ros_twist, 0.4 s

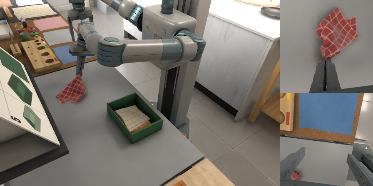R 413 -332 962, 0 0 -100, -100 1 0, 110. L 535 -130 853, 29 1 -96, 96 3 29, 3. Base. Camera 826 875 1549, -45 -63 -64, -83 55 4

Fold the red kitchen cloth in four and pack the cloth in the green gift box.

right_twist: {linear: {x: 0.000, y: 0.000, z: 0.000}, angular: {x: 0.00, y: 0.00, z: 0.00}}
right_gripper: {position: 0.110}
left_twist: {linear: {x: -0.068, y: -0.011, z: -0.053}, angular: {x: 0.00, y: -0.28, z: -0.03}}
left_gripper: {position: 0.006}
cmd_vel: {linear: {x: 0.000, y: 0.000}, angular: {z: 0.000}}
